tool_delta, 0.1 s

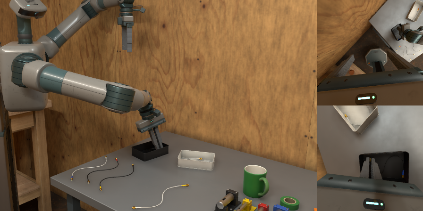R 13 604 1491, 32 95 2, -84 29 -45, 8. L -163 162 1778, 0 100 0, 27 0 -96, 128. Camera 625, 0 25 97, 100 -1 0

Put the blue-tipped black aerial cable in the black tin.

R500501500500500500510
